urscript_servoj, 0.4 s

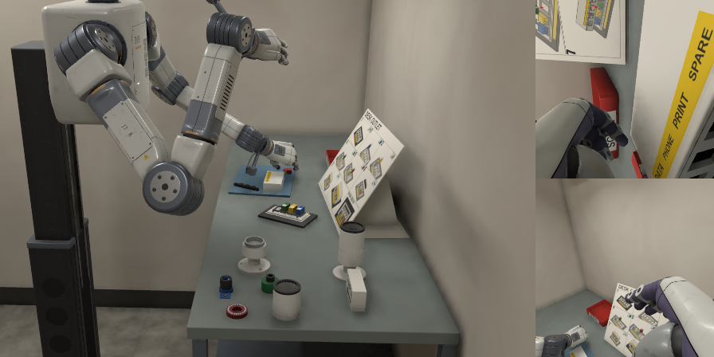R joints 37 29 -6 133 -96 82 -135, 406 -67 493, -20 75 -63, 84 46 28, 96, tips 15 -12 123, 21 106 124, 4 106 125, -13 107 122, -28 104 102. L joints 8 54 -40 91 -18 -54 35, 507 504 36, 13 75 -64, -99 17 0, 28, tips 15 -17 124, 15 -76 125, 7 -43 74, -10 -41 66, -21 -39 59. Torso joints 918. Base. Camera 447 -1429 700, 0 94 -34, 100 1 2
servoj([0.6529, 0.5102, -0.1029, 2.3135, -1.6781, 1.4294, -2.3518]) # right
rq_move(0) # right
set_thumb([0.015, -0.012, 0.123]) # right
set_index([0.021, 0.106, 0.124]) # right
set_middle([0.004, 0.106, 0.125]) # right
set_ring([-0.013, 0.107, 0.122]) # right
set_little([-0.028, 0.104, 0.102]) # right
servoj([0.1344, 0.9479, -0.6976, 1.5905, -0.3135, -0.9407, 0.6131]) # left
rq_move(181) # left
set_thumb([0.015, -0.017, 0.124]) # left
set_index([0.015, -0.076, 0.125]) # left
set_middle([0.007, -0.043, 0.074]) # left
set_ring([-0.010, -0.041, 0.066]) # left
set_little([-0.021, -0.039, 0.059]) # left
set_torso([0.918])
set_base([0.000, 0.000, 0.0000])

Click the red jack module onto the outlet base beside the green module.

servoj([0.1339, 0.9249, -0.6935, 1.5191, -0.3514, -0.8920, 0.6448]) # left
rq_move(203) # left
set_thumb([0.015, -0.020, 0.124]) # left
set_index([0.015, -0.074, 0.125]) # left
set_middle([0.006, -0.043, 0.074]) # left
set_ring([-0.010, -0.040, 0.066]) # left
set_little([-0.021, -0.040, 0.059]) # left
